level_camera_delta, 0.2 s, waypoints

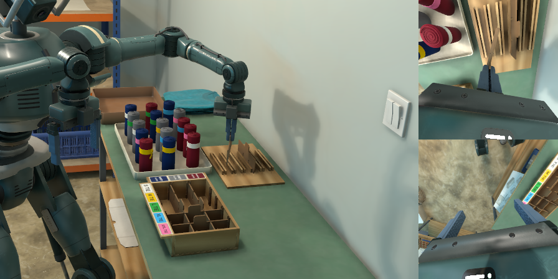R -269 631 1341, 0 100 0, 59 0 81, 110. L 113 783 1829, 0 100 2, 99 0 -12, 2. Base. Camera 921, 2 40 92, 100 -6 0

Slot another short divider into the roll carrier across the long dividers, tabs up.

R500499500 L482493460501519499498 B500500500
